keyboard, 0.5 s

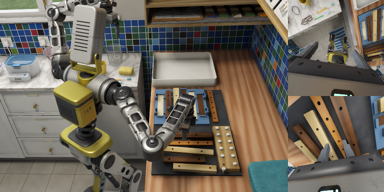R 144 1048 1062, 0 100 0, 29 0 96, 42. L -228 705 1515, 0 100 0, 79 0 -62, 110. Base. Camera 1132, -3 60 80, 100 6 0

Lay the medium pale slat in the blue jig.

R> d3 f19 s48 q7
